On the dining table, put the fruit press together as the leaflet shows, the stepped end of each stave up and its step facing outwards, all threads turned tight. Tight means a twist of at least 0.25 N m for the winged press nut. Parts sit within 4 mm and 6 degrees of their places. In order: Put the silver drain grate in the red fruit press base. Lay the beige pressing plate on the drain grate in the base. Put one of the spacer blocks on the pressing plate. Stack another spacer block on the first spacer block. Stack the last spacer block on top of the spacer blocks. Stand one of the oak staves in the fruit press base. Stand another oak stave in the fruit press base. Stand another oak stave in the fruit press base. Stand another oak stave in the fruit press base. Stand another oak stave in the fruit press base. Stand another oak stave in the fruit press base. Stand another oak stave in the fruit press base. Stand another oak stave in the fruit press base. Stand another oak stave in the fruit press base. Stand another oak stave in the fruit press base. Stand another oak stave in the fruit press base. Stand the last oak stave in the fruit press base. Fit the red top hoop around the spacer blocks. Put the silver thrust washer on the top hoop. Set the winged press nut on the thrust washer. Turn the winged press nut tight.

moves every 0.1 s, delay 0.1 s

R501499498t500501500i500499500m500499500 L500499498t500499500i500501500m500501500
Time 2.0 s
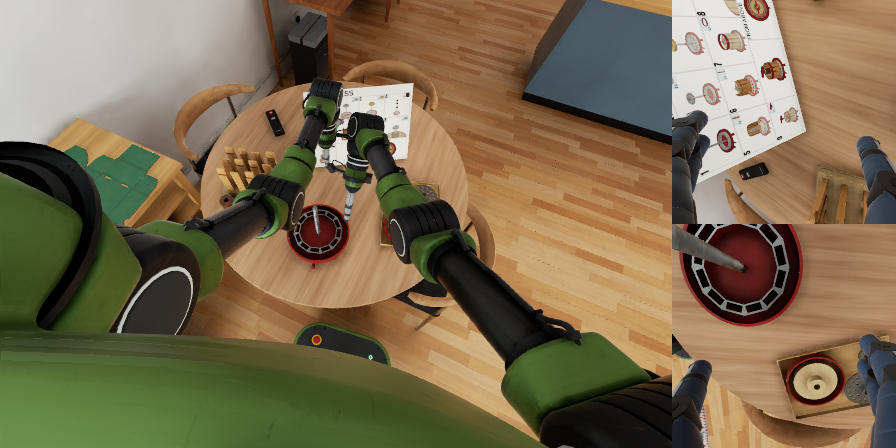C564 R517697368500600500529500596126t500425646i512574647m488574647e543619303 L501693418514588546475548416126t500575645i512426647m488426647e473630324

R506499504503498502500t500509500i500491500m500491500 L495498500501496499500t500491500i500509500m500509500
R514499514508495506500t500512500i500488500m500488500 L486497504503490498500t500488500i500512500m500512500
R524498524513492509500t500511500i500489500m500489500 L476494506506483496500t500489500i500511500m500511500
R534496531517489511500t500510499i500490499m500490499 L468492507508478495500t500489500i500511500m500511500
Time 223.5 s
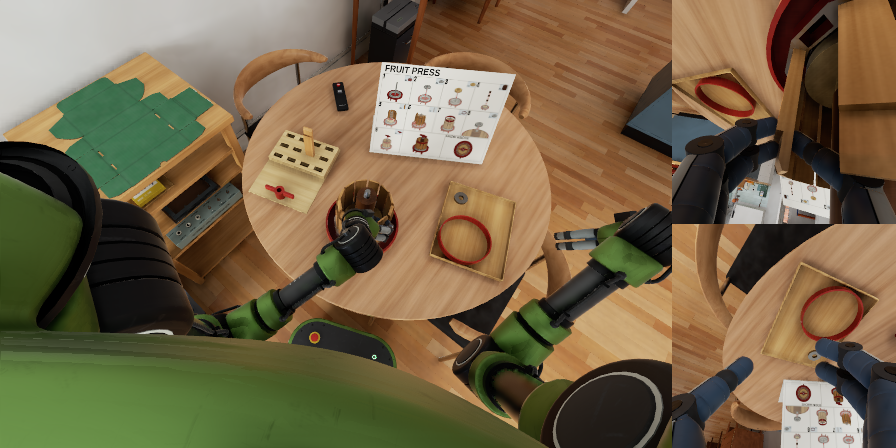C565 R638654311497595532400500491055t500464645i512536647m488535647e571652243 L530678333556574538434513574005t500511644i512487646m488490645e439653254

Lt500486494i500518491m500511495
Lt500495499i500506498m500504499
Lt500501500i500499500m500499500
Lt500502500i500498500m500498500
Lt500503500i500497500m500497500
L499498499t500504500i500496500m500496500
L497490498
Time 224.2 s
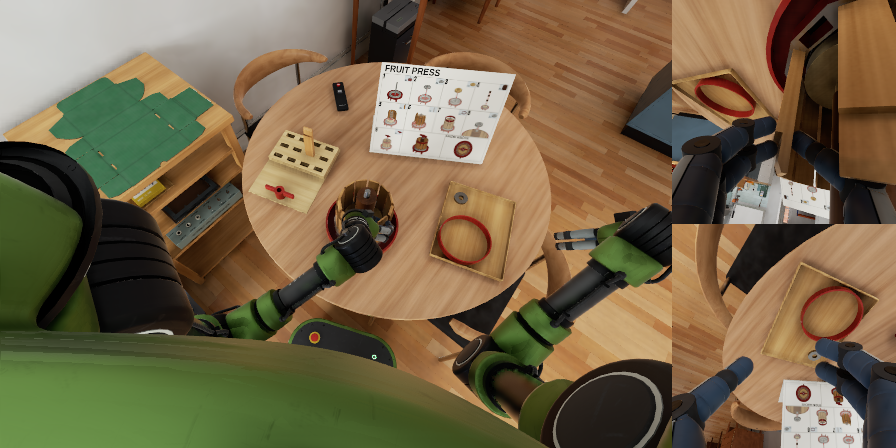C565 R638654312497595532400500491055t500464645i512536647m488535647e571652244 L530679333556574537434513574011t500514645i512484646m488487646e439653254

L495480495t500503500i500499500m500497500
L491471493502500500500t500503500m500497501
L489464492504501499500i500499500
L488463493509503496500
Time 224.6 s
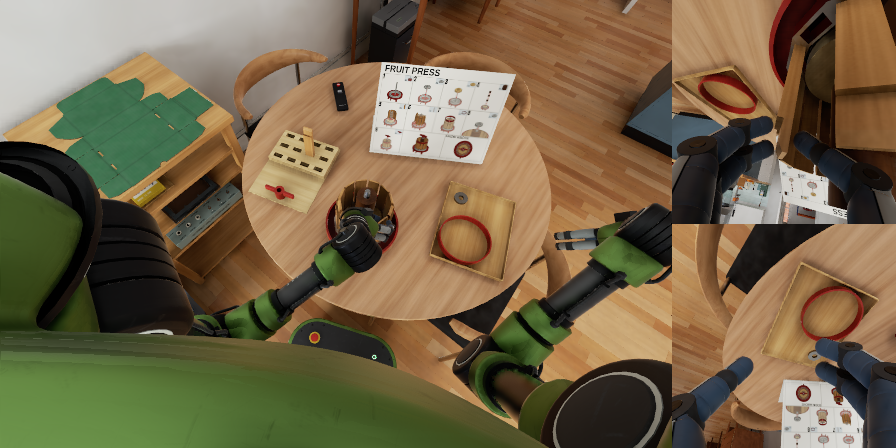C565 R638654311497595532400500491055t500464645i512536647m488535647e571652243 L529672332556573538434512574018t500518645i512482647m488483646e438653253

L488464495514505494500m500499500
L490464499519506492500m500499500
L491462504521505492500
L494462512523505492500
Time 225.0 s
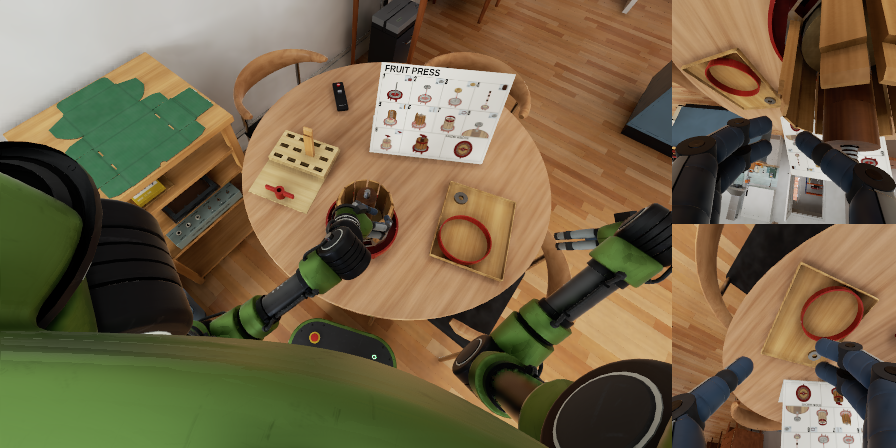C565 R638654311497595532400500491055t500464645i512536647m488535647e571652243 L526661331562565544438505578020t500519645i512481647m488482646e432652250

L496464519523504492500
L498468528524503493500
L499472536525502494500
L500477545525501496500
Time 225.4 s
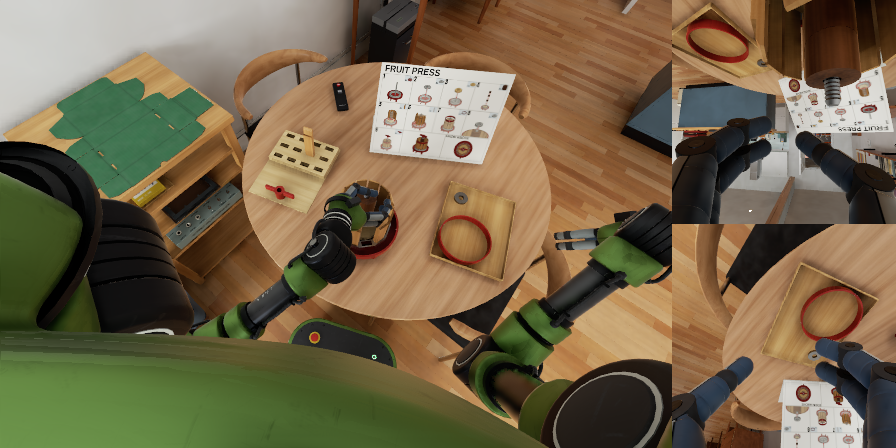C565 R638654312497595532400500491055t500464645i512536647m488535647e571652244 L525648338569544557442488580020t500519645i512481647m488482647e428650245

L500481551525501498500i500501500
L498487558525502501500
L495491563524503504500
L490498567522504507500
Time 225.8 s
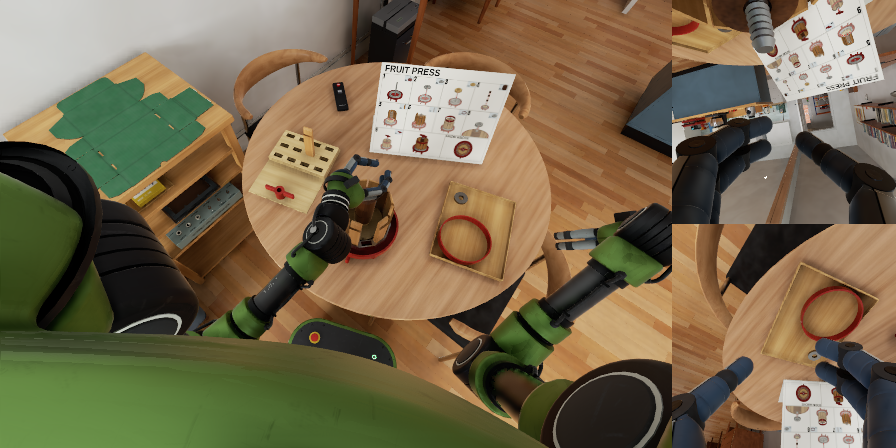C565 R638654312497595532400500491055t500464645i512536647m488535647e571652244 L525641356571525565443466575020t500519645i512482647m488482647e437652247

L486502568520506509500
L481508566516507512500
L478510563512508513500
L472514560508509515500
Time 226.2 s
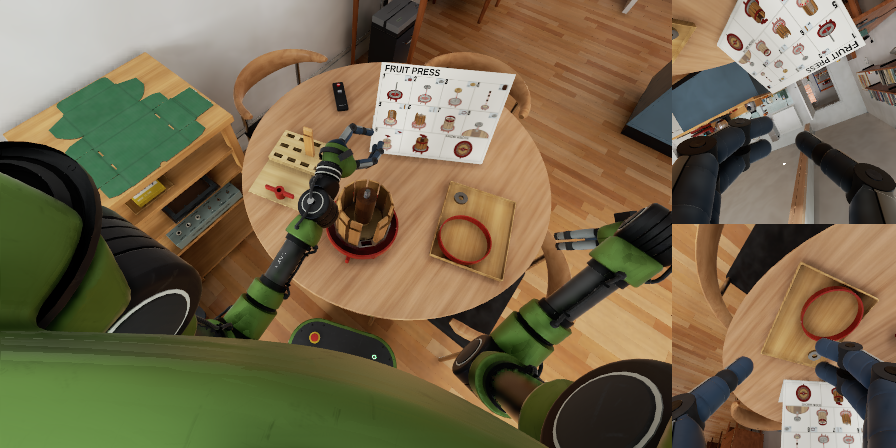C565 R638654312497595532400500491055t500464645i512536647m488535647e571652243 L521641376574518565452446569020t500519645i512482647m488482647e446654253

L467517559504511517500
L463521556500512518500
L459524553496513519500
L457525547492512519500
